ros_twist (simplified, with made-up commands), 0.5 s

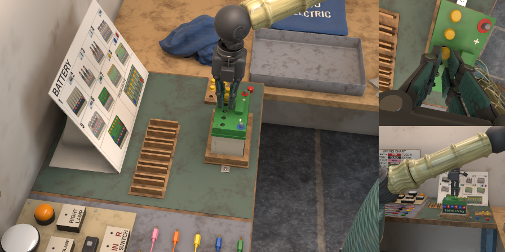R 631 -258 162, 0 -1 -100, -91 -42 0, 12. Camera 124 715 1133, 38 -60 -70, -83 -55 2

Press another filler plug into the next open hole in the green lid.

twist: {linear: {x: 0.001, y: 0.002, z: -0.021}, angular: {x: 0.00, y: 0.00, z: 0.00}}
gripper: {position: 0.000}
